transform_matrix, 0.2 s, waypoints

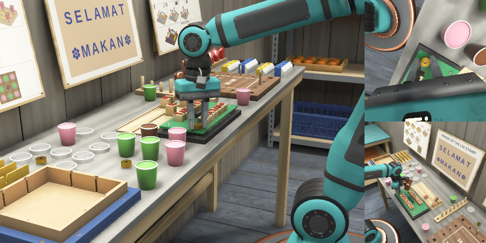R 391 23 48, 0 0 -100, 77 64 0, 25. Camera -34 1165 455, 36 -88 -31, -93 -38 -1
matrix: -0.640 0.769 0.002 0.391 0.769 0.640 0.001 0.023 0.000 0.002 -1.000 0.048; gripper: 0.025

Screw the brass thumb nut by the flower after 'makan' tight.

matrix: -0.379 0.925 0.001 0.391 0.925 0.379 0.000 0.023 0.000 0.001 -1.000 0.048; gripper: 0.015
